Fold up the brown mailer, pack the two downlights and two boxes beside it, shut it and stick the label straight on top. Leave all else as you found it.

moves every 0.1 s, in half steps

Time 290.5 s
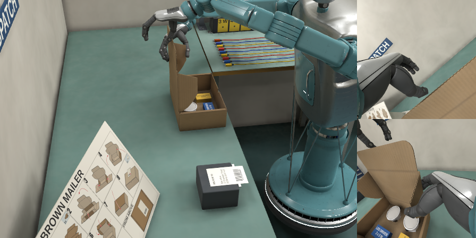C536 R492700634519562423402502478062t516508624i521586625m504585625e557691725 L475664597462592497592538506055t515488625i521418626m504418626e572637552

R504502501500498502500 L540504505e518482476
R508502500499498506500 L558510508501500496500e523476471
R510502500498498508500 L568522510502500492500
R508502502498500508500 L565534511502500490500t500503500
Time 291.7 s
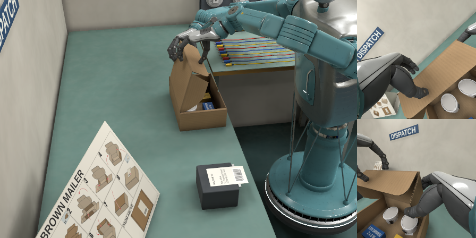C536 R499704635500561421406473479062t516508624i521585625m504585625e566697734 L505687601470595498595530507059t515492624i521418626m504418626e578634539

R514510501499498514500 L508542502
R514510501497498512500 L502536500t500502500
R512508501498498510500 L498530500t500499500
R510508500500498508500t499511500i500488499 L498524500t500498500
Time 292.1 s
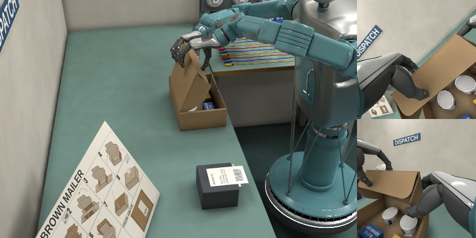C536 R502705635495560420409464479061t516509624i521586626m504585625e569700736 L506693601469595498595531507062t515495624i521418626m504418626e576637539

L498516500t500497500
Lt500496501
Lt500495501
hold
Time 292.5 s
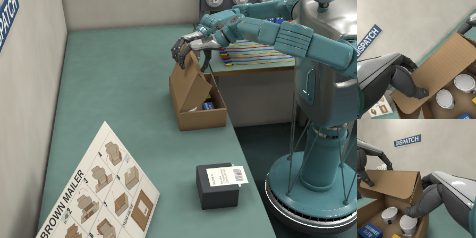C536 R502706635494560420410462479062t516509624i521586625m504585625e570701736 L506694601470595498595530507059t515492625i521418626m504418626e576638539

Rt500508500i500491500m500495499 Lt500499500i500503500m500503500
Rt500503500i500497500m500498500 L498504500500500502500t500501500i500508500m500509500
Rt500499500i500501500m500501500 L500506500t500497500i500502500m500501500
Rt500499500i500501500m500501500 L502508500499500504500t500493500i500501500m500499500
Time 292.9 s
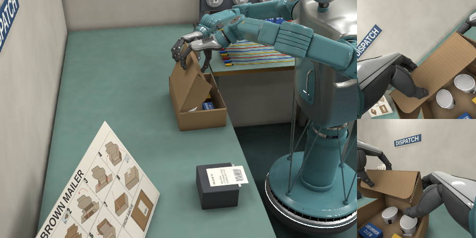C536 R502706635494560420410463479065t516508624i521588625m504587625e570701736 L507694601469595498595531507054t515491625i521422626m504422626e576638539

R501498502t500498500i500501500m500501500 L502508500t501490499i500502499m500500499e499498504
R501490515500500500500t500497500i500501500m500502500 L502508500499500504500e499498504
R501478529t500494500i500504500m500505500 L502508500e500500500
R502470542t500489500i500510500m500511500e514464534 L502508500499500504500
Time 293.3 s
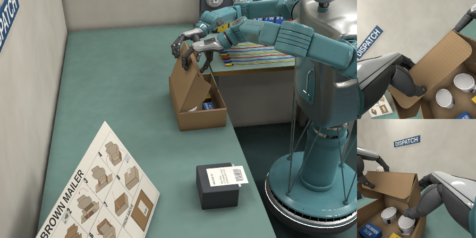C536 R503703639494560420410463478074t516503624i521592625m504592625e571698738 L508695601467594498594533507044t515483623i521424625m504423625e576638539

R503466546t500490500i500511500 L502508500t500496500i500504500m500504500
R503464548i500505500m501505500 L502508500499500504500
R502466544 L502508500i500505500
R500480527 Lt500496500i500505500m500502500
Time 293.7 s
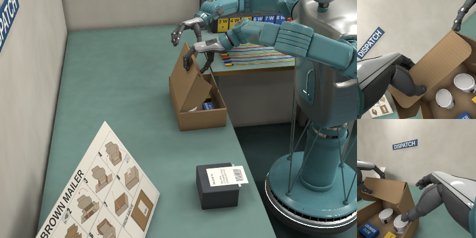C536 R503695649494560420410463479090t516495624i521599625m504599625e575691745 L509696601464593498593536507041t515482624i521425625m504426625e576638539

Li500505500m500503500
L498506500t500494500i500506500
Lt501493500i499507499m500504500
Lt501491499i499508499
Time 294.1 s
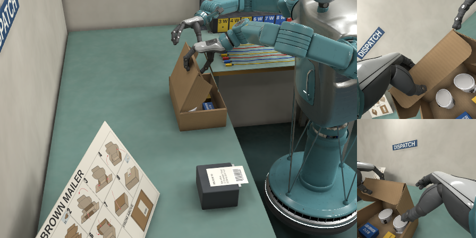C536 R503695649494560420410463479090t516495624i521599625m504599625e575690746 L509696601464593498593536507039t515481624i521427625m504427625e576638539

R500500500 Lt501489498i499509498m500505499
Lt501488498i500509498
Lt500488498i500509498m500505499
Lt500489498i500510498m500505499
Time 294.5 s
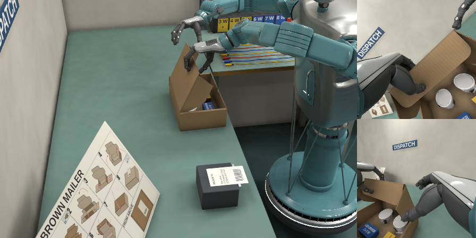C536 R503695649494560420410463479090t516495624i521599625m504599625e575690746 L509696601464593498593536507031t516476624i521430625m504430625e576638539

Lt500488498i500511498m500505499
L506510501499500506500t500488498m500505499
L522522503497498520500t500490498
L534530504497498530500t500495499i499506499m500503500
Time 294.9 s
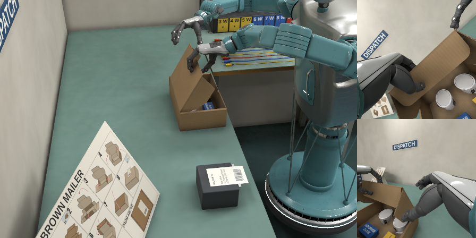C536 R503695649494560420410463479090t516495624i521599625m504599625e575690746 L511698602455589496589545507025t515473624i522433625m504433624e575639539

L536536504496498534500t500498500i499504500m500501500
L528532505497498528500t499500500i499502500e478522522
L514520501499500514500t500501500
Lt500501500i500501500m500500501
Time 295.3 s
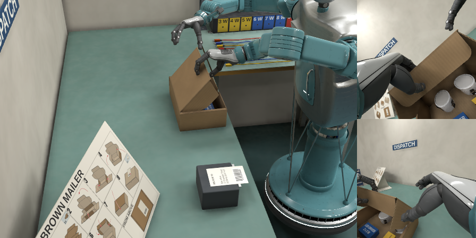C536 R503695649494560420410463479090t516495624i521599625m504599625e575690746 L516702602441581496581559506028t515476624i521432625m504433625e572643542

L498506500500500500500t500501500
Lt500501500
Li500501500
L500508498500500502500t500501500m500500499
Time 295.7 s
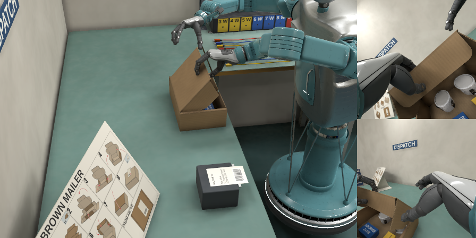C536 R503695649494560420410463479090t516495624i521599625m504599625e575690746 L516702602441581496580559507031t515477624i521431625m504432626e572643542

L510522500497498514500
L522536503497498522500i500501500
L526542504497500522500
L524542504497500520500
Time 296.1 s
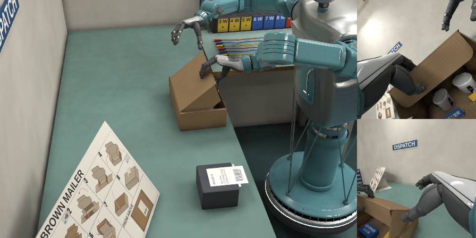C536 R503695649494560420410463478090t516495624i521599625m504599625e575690746 L521708603430572494571570506033t515479624i521431626m504431625e568649546

L522542503499500514500
L521542505500500508500e483560512
L519542505t500499500i500501499m500501500e486564497
L514538501498500500500e492556490
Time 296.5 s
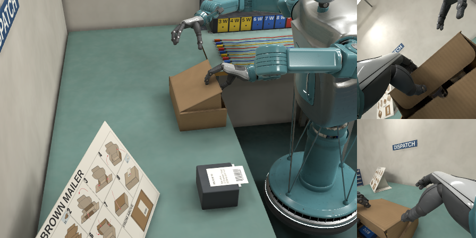C536 R503695649494560420410463478090t516495624i521599625m504599625e576690746 L525715604427568495567574506038t515482624i521429626m504430625e564660549

L508524502499500498500
Lt500493500i500504500
Lt500489498i500506499m500503499
hold
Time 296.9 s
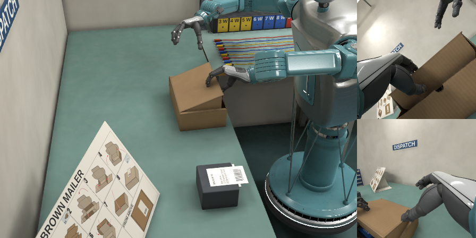C536 R503695649494560420410463478090t516495624i521599625m504599625e575690746 L526717604427568494568573506036t515480624i521429626m504430625e564664548

Lt500491499
Lm500504499
Lt500495500i500504500m500503500
L502504500500500492500t500498500i500501500m500501500
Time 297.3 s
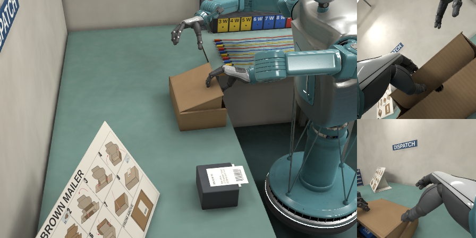C536 R503695649494560420410463478090t516495624i521599625m504599625e576690746 L526718604428569494568573506034t515479625i521430626m504430625e564664548

L506506501502500482500t500500499i500499500m500499500
L508506500502500474500t500501500i500499500m500498500
L508506500503500472500t500501500i500499500m500499500
L508508500503500470500t500501499i500499499m500499499
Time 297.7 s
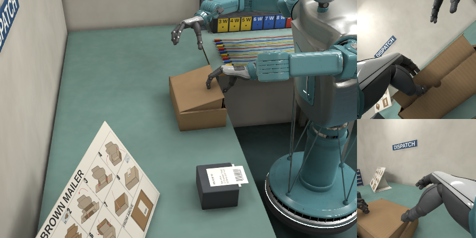C536 R503695649494560420410463479090t516495624i521599625m504599625e576690746 L528719604441581495581559507042t515482625i521426626m504426626e565663544

L510508500504500468500t500503499i500496499m500496499e511482480
L510512500502500467500t500511500i500489499m500489499e509482481
L510512502504500468500t500514500i500483499m501484499e508488483
L508514502504500466500t500509500i500485499m501486499
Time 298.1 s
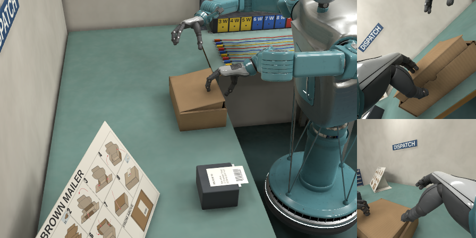C536 R503695649494560420410463479090t516495624i521599625m504599625e575690746 L531722604463593497592538508067t515493624i521411625m504411625e567660540

L508512502504500468500t500504500i499490499m501491499
L508512500502500474500i500499500
L506514501502500482500i500504501
L504516501502500490500i500506501m500503501
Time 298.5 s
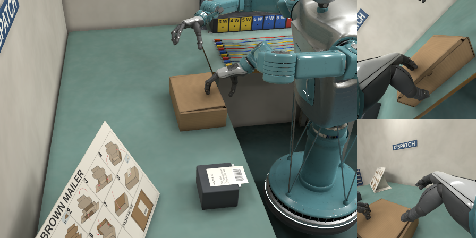C536 R503695649494560420410463479090t516495624i521599625m504599625e575690746 L533725605478598498597522508075t515495624i521407625m505404624e568660538

L502516500i500506501m500505501
L502514499i500505501m500505501
L502514500i500505501m500506501
L500510500m500506501
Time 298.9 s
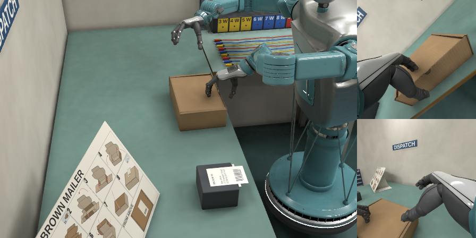C536 R503695649494560420410463479090t516495624i521599625m504599625e575690746 L533726605478598499597522508071t515495624i521411626m504407625e568661537

hold
Lm500507501
hold
L502508500i500502500m499507501
L502500500m499508500e501490502
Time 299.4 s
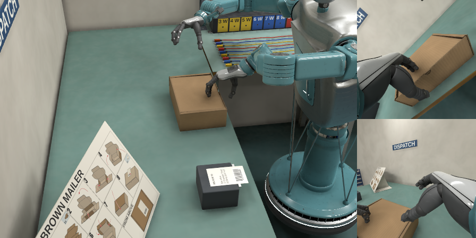C536 R503695649494560420410463479090t516495624i521599625m504599625e575690746 L533726605478597499597522508070t515495624i521413626m504408626e568661538

L502486499499500498500
L499470496498500508500i500499500m500508500
L494456492499500522500i500498499m500499500
L490452489499500529500i500498500m501496500
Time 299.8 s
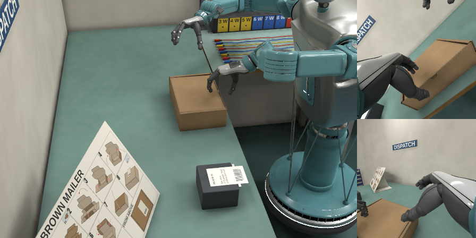C536 R503695649494560420410463478090t516495624i521599625m504599625e576690746 L532719604468595498595532508066t515495624i521413625m504415626e569658537

L492456490497500528500
L496472493497500520500i500499500
Lm500499500e501488504
hold
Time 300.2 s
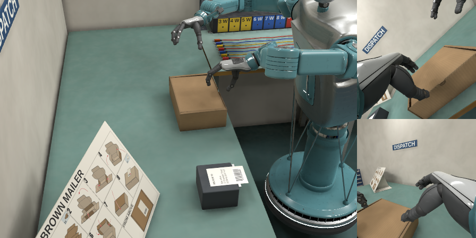C536 R503695649494560420410463478090t516495624i521599625m504599625e576690746 L531714602458591497590543507068t515495624i521411625m504412625e570655537

hold
Rt499503500i500498500m500498500 L502494459t500497500i500502500m500502500
Rt499509500i500492500m500493500 L504488417t500491500i500508500m500508500
Rt500513500i500488500m500488500 L508490391t500487500i500512500m500512500e577496391
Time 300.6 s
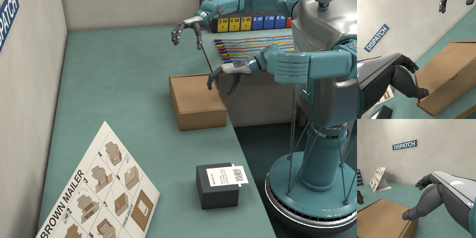C536 R503695649494560420410463478078t515501624i521593626m505595625e576690746 L532713591458591497590542507058t515490624i521416625m504417626e575655528

Rt500512500i500489500m500488500 L507498384t500488500i500512500m500512500e594504391
Rt500512500i500489500m500488500 L508500383t500489500i500512500m500512500e612510391
Rt500512500i500489500m500488500 L508500381t500491500i500507500m500505500e624520404
Rt500511500i500489500m500488500 L508498381t500497500i500505500m500506500e636542411
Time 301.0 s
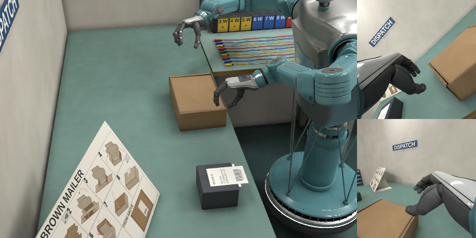C536 R503695649494560420410463478048t515516624i521579626m505579626e576690746 L533713565458591497590542507032t515477624i521429625m504429626e598657505

Rt500509500i500488500m500488500 L508502381t500498500i500504500
Rt500509500i500488500m500488500 L510500379499498504500t500501500i500501500m500501500
Rt500509500i500494500m500494500 L520500381500498510500t501491498i500506498m500503498
Rt500503500i500495500m500496500 L530500382498498516500t500499500i500501500m500501500
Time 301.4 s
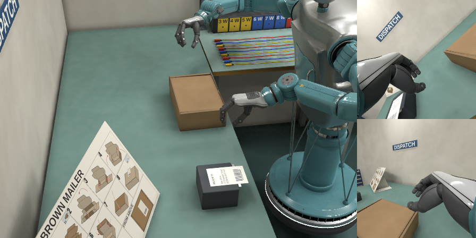C536 R503695649494560420410463479025t515527625i521567626m505567626e575690746 L536712540454588496588547508024t516473624i521434624m504433625e629669493

Rt500503500 L540502384498498518500t500495499i500503499m500502499
Rt500506499i500494499m500496499 L553500389497498520500t501488497i500508498m500505499
Rt500502500i500499500m499499500 L561500393497496522500t500498500i500501500m500501500
Ri500501500 L564500396499496522500t499505501i500496501m500498501
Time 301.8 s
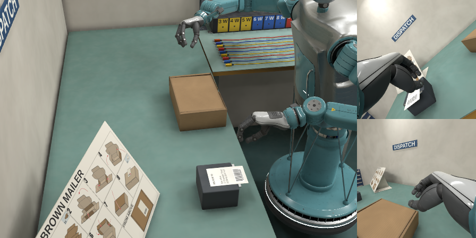C536 R503695649494560420410463478018t515530624i521563625m504564625e575690746 L547712516441580494580560508016t516467623i521438624m504436624e661683498

Rm500501500 L563500398499498522500t499508502i500494502
L561500408497498520500
L552500420498498518500
L530498452
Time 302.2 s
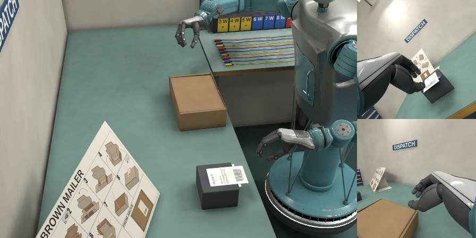C536 R503695649494560420410463478020t515529624i521565626m504565625e575690746 L558712497430571492571570508026t515474624i521433626m504433625e679687508

hold
L500500500
hold
hold
hold
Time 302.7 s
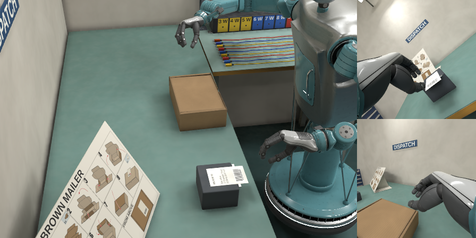C536 R503695649494560420410463479021t515529624i521565626m504565625e575690746 L558712497430571492571570508026t515474624i521433626m504433625e680686509

Le498498500
Le499492498
hold
L500500500e499492498
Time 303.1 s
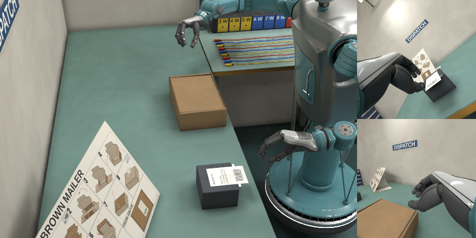C536 R503695649494560420410463478021t515529624i521565626m504565625e576690746 L559712497430571492571570508026t515474624i521433626m504433625e680685508

Le499490498
hold
Re500502502 Le499492498
hold
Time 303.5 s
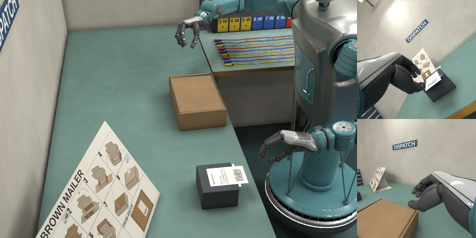C536 R503695649494560420410463479021t515529624i521565626m504565625e576690746 L558712497430571492571570508026t515474624i521433626m504433625e680684508

Le500490498
Le497490497
Le497488497
Le495488497
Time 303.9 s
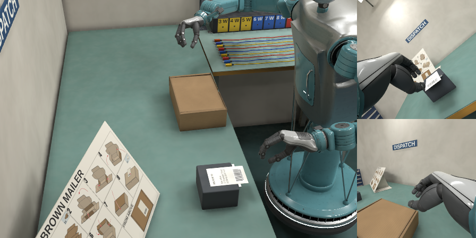C536 R503695649494560420410463479021t515529624i521565626m504565625e575690746 L558712497430571492571570508026t515474624i521433626m504433625e679681507

Le499484496
hold
Le497482495
Le493478494
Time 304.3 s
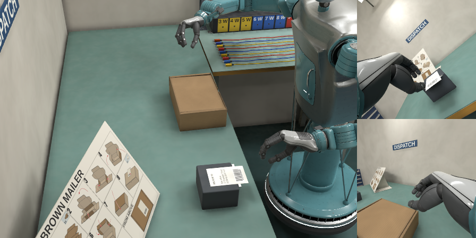C536 R503695649494560420410463478021t515529624i521565626m504565625e576690746 L558712497430571492571570508026t515474624i521433626m504433625e679678506

Le493474494
Le493474494
L500500498e491472494
Le487466493
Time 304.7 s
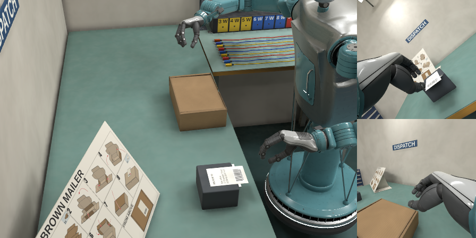C536 R503695649494560420410463479021t515529624i521565626m504565625e576690746 L558712497430571492570570508026t515474624i521433626m504433625e677673505

Le485460492
Le483458492
Le481458493
Le479458493
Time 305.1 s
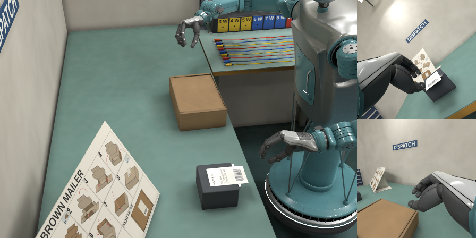C536 R503695649494560420410463478021t515529624i521565626m504565625e575690746 L558712497430571492571570508026t515474624i521433626m504433625e674664503

Le479460495
Le479460495
Le474460496
L494514499498498508500e466484488
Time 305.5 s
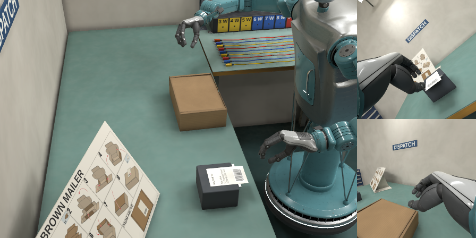C536 R503695649494560420410463479021t515529624i521565626m504565625e576690746 L558712497429570492570571508026t515474624i521433626m504433625e669655502

L484540496496498524500e453530472
L474560496496500536500e433562461
L468570496494500542500
L461564499496500536500
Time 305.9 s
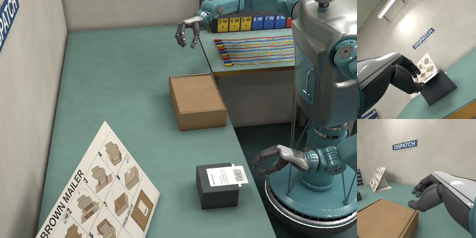C536 R503695649494560420410463479021t515529624i521565626m504565625e576690746 L552724496414550490549587506026t515474624i521433626m504433625e655666495

L453544497496500524500
L456522496497500512500
L470508497499498504500
L480500497
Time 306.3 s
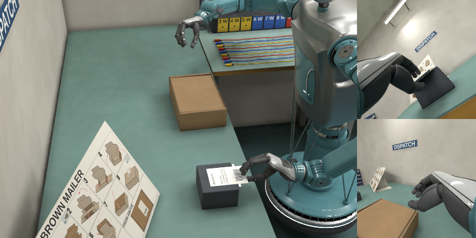C536 R503695649494560420410463478021t515529624i521565626m504565625e576690746 L544728496410542490542591505026t515474624i521433626m504433625e643677493

L482500496
L484500496
hold
hold
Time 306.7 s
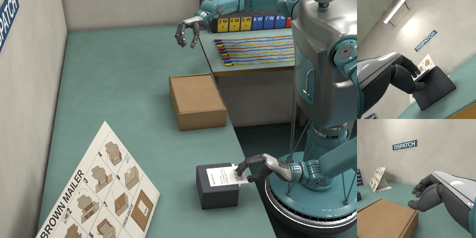C536 R503695649494560420410463479021t515529624i521565626m504565625e576690746 L541728495410542489542591505026t515474624i521433626m504433625e642678493

hold
Lt500495500i500506500m500505500
hold
Lt500495500i500506500m500505500
Lt500496500i500506500m500505500
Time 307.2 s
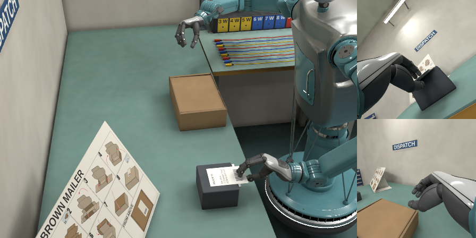C536 R503695649494560420410463479021t515529624i521565626m504565625e576690746 L541728495410542489542591505016t515469624i521439626m504438625e642678493

Lt500496500i500506500m500505500
Lt500496500i500507500m500505500
Lt500496500i500502499m500505500
Lt500496500m500505500
